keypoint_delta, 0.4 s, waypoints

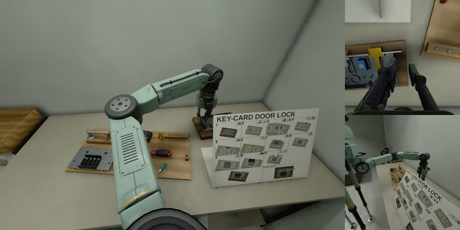R 157 480 507, 1 100 0, -100 1 -9, 26. Base. Camera 1349, 0 66 75, 100 0 0

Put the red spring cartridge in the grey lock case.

R417515423500500494500500506 B500500500
